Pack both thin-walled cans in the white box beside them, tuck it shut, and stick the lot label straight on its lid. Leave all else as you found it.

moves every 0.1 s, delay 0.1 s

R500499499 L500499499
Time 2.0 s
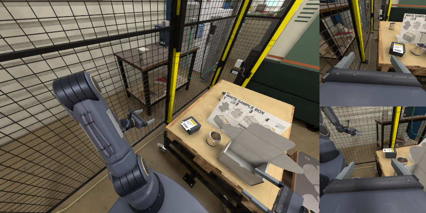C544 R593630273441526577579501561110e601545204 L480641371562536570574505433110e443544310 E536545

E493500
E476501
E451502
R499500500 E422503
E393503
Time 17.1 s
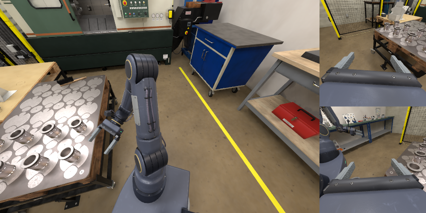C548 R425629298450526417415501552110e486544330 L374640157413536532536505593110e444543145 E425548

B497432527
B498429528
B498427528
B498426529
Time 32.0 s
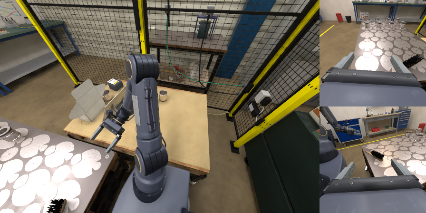C548 R427630302445527421419504558110e488543329 L374640157413536532536505593110e444543145 E425548

R517507533499517493500
R518508535499518493500
R518508536500518493500
R518509537500518493500
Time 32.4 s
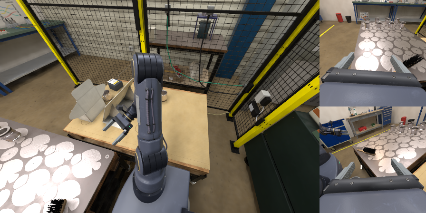C548 R434633316430533437437511576110e492542327 L374640157413536532536505593110e444543145 E425548

R519509537500517493500
R520510538499517493500
R521510539499518492500
R521510540500518492500
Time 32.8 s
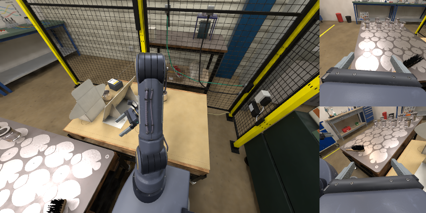C548 R442637332420540456459518590110e494542327 L374640157413536532536505593110e444543144 E425548

R522510541500518493500
R524510544500518493500
R525511545499518493500
R525511545499517493500
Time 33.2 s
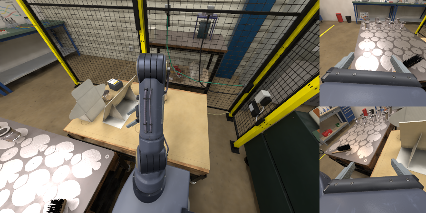C548 R451641350416548477486522597110e495543329 L374640157413536532536505593110e444543145 E425548

R527512547500517493500
R528511549500518492500
R528511549500518493500
R529512549500518493500
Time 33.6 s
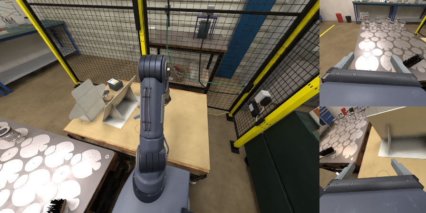C548 R463646370418557497513522597110e496547333 L374640157413536532536505593110e444543145 E425548

R529512548500518493500
R530512549500518492500
R530511549500518492500
R530511548500518493500
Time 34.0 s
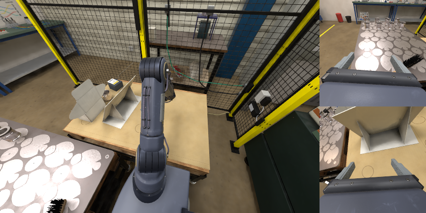C548 R475652390426566517538520590110e496551339 L374640157413536532536505593110e444543144 E425548

R530512549500519493500
R530512548500518493500
R530511548500518493500
R531511547500518492500
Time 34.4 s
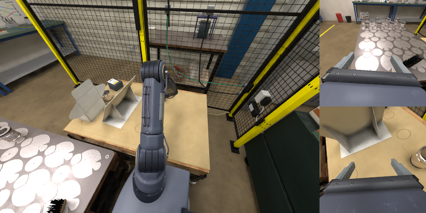C548 R488657411440572534562516577110e495557345 L374640157413536532536505593110e444543144 E425548

R531511548500518492500
R530511547500518493500
R531511547500518493500
R531511547500518492500
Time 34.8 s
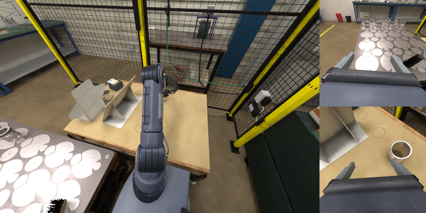C548 R501662431458578546581509558110e494566352 L374640157413536532536505593110e444543144 E425548

R530510545500518492500
R528509542500516493500
R521507532500512495500
R514504520500508497500
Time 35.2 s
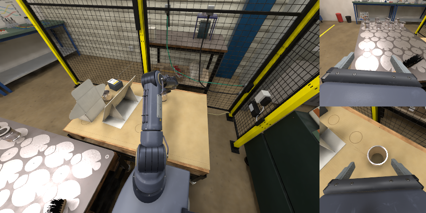C548 R512666448476582552592502539110e492578358 L373640157413536532536505593110e444543144 E425548

R507501509501504498500
hold
hold
hold
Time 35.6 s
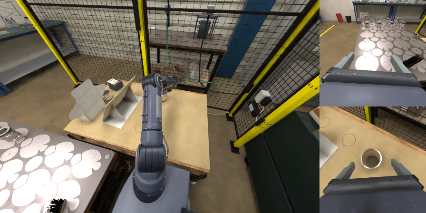C548 R514666450480582554593500536110e492580359 L374640157412536532536505593110e444543144 E425548

hold
hold
hold
R500498499
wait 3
R498504502
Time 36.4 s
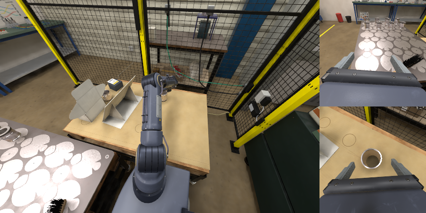C548 R514666450480582554593500536110e492579359 L374640157412536532536505593110e444543144 E425548

R495510504
R493517506500501500500
R492520508
R493520509
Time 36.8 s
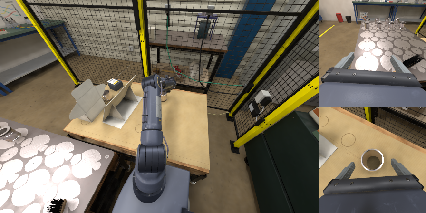C548 R511672453480582554594500535110e491585361 L374640157413536532536505593110e444543144 E425548

R496520509
R497520508
R497519508
R498513506
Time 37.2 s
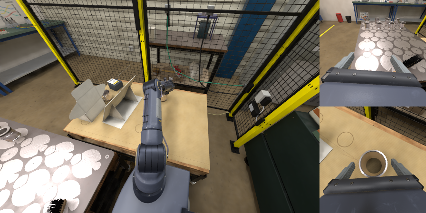C548 R509681456480582554594500535110e492593364 L374640157413536532536505593110e444543144 E425548

R499508503
hold
R500500500
R500499500
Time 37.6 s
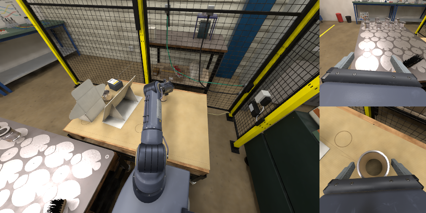C548 R509683458480582554594500535110e492596365 L374640157412536532536505593110e444543144 E425548

R500499499500500500493
hold
hold
hold
R500499500500500500493
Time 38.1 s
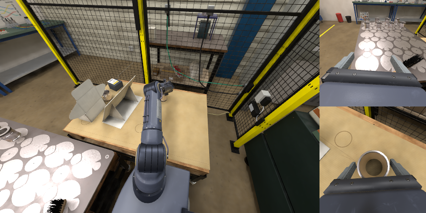C548 R509683457480582554594500535103e492596365 L374640157412536532536505593110e444543144 E425548

hold
R501499499500500500493
R501499499
R500499499500500500493
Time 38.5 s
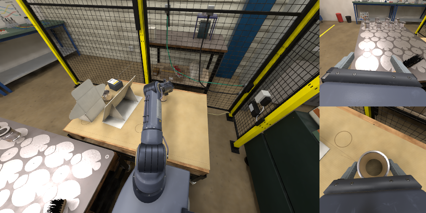C548 R509683457480582554594500535089e492596365 L374640157412536532536505593110e444543144 E425548

R500499500
R499499499500500500493
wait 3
R499488499
R498478497500499500500
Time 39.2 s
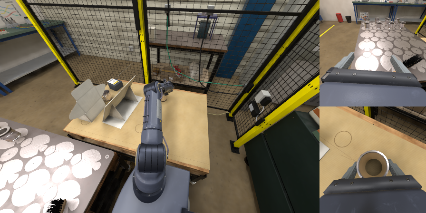C548 R509683457480582553594500535086e492595364 L373640157412536532536505593110e444543144 E425548

R491468488501494500500
R483466475502489500500
R475470461501485501500
R471476454500483501500
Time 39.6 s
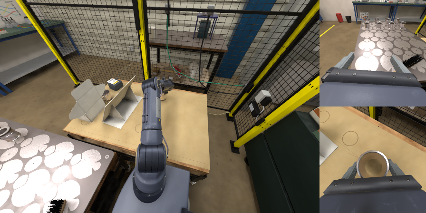C548 R504674450475582551590500544086e490581359 L373640156412536532536505593110e444543144 E425548

R468480451500481501500
R467482452501481501500
R467482451501480500500
R468482451500480500500
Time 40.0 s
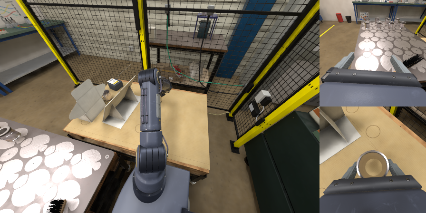C548 R491668430462582543575500566086e490565351 L373640156412536532536505593110e444543144 E425548

R468482451500481501500
R468482450500481501500
R468482450501481501500
R469483451500481501500
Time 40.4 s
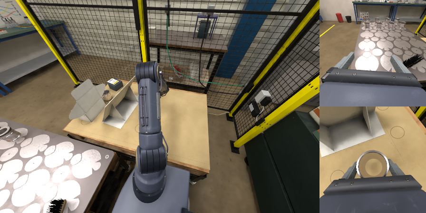C548 R477662410452582531554500584086e490554342 L374640157412536532536505593110e444543144 E425548

R468483450500480501500
R469483449500480501500
R469483450500481501500
R469482449500481501500
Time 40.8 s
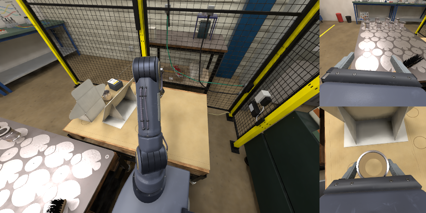C548 R464657390446582516529500596086e490546332 L374640157412536532536505593110e444543144 E425548

R470483451501481501500
R470483449500480501500
R470483451500481501500
R469483450500481501500
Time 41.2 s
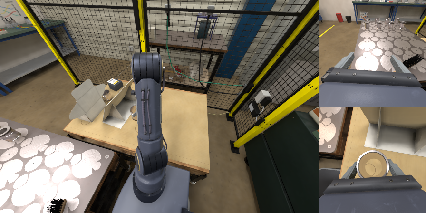C548 R451652370443582501502500600086e492540323 L374640157412536532536505593110e444543144 E425548

R471483450500481501500
R471483450500481501500
R471483450500481501500
R472484451500481501500
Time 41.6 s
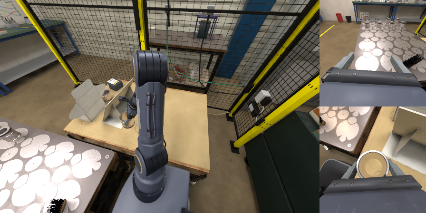C548 R439647349445582486475500597086e495536315 L374640157412536532536505593110e444543144 E425548

R471483450500481501500
R473484453500482501500
R473483454499482501500
R475485456499483500500
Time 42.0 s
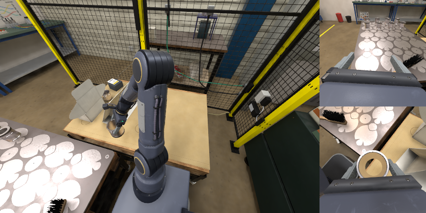C548 R426641329450582472450499586086e497535313 L374640157413536532536505593110e444543144 E425548

R482488467500487500500
R489490479500492501500
R495493491
hold
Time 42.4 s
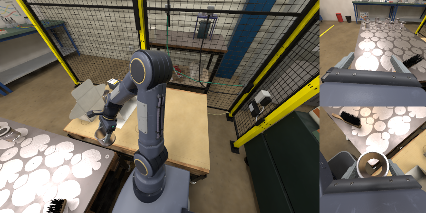C548 R419638316456582463436500577086e495535313 L374640157413536532536505593110e444543144 E425548

hold
hold
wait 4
E507500
E526500
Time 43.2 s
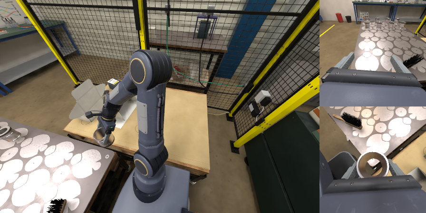C548 R419638317456582464436500577086e496535314 L373640157413536533537505593110e444543145 E425548

E555500
E588500
E617500
E641500
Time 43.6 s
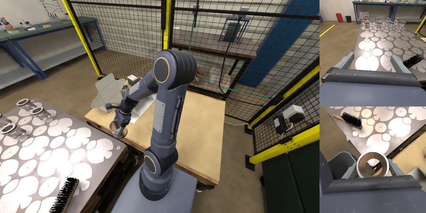C548 R450638337447582479463500593086e522535311 L358640199426536557563505577110e421543166 E443548

E655500
E660500
E655500
E638500
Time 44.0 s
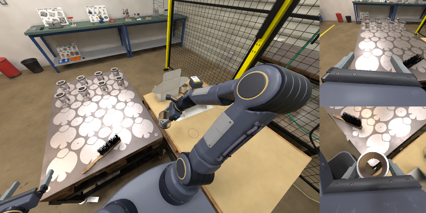C548 R527638345445582515527500596086e568535281 L370640292477536590597505523110e400543227 E480548

E613500
E581500
hold
hold
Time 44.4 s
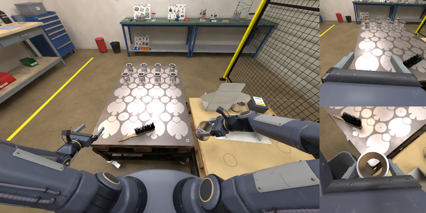C548 R571638326455582536563500578086e583535250 L406640338514536592598505483110e408543267 E503548

hold
hold
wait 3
B500501500
B499505500
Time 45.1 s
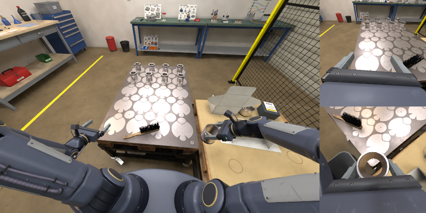C548 R573638324456582537565500576086e584535248 L408640340516536592598505480110e408543269 E505548

B496513501
R500496498 B494522501
B492530501
B490537501
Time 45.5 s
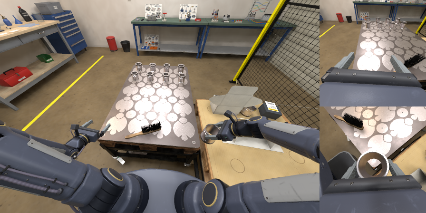C548 R573638324456582537565500576086e581535248 L408640340516536592598505480110e406543269 E505548

B488544501
B485551502
B484557502
B483560502
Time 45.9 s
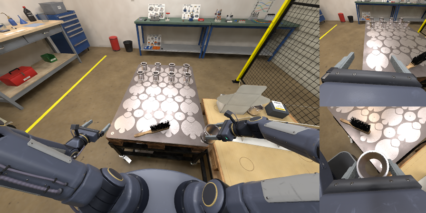C548 R574638323456582537565500576086e581535247 L408640340516536592598505480110e406543268 E505548

B482565502
B481567503
B481571503
B481571502
